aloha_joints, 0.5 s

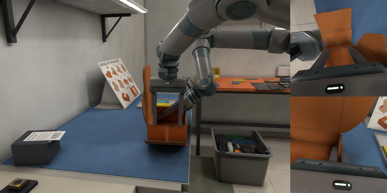R joints 96 20 -131 116 -161 74 -56, 690 -93 30, 82 3 -57, 3 -100 0, 9. L joints 109 24 -123 95 -74 65 -27, 634 135 83, 2 1 -100, 100 2 2, 81. Torso joints 647. Base. Camera 562 947 374, 18 -96 -23, -98 -18 -2
[1.906, 0.421, -2.150, 1.652, -1.291, 1.130, -0.466, 0.63, 1.684, 0.352, -2.283, 2.016, -2.809, 1.285, -0.976, 0.07, 0.647, 0.000, 0.000, 0.000]

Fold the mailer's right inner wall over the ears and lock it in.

[1.880, 0.417, -2.158, 1.638, -1.292, 1.114, -0.479, 0.64, 1.779, 0.145, -2.553, 1.978, -2.850, 1.289, -0.645, 0.06, 0.645, 0.000, 0.000, -0.001]
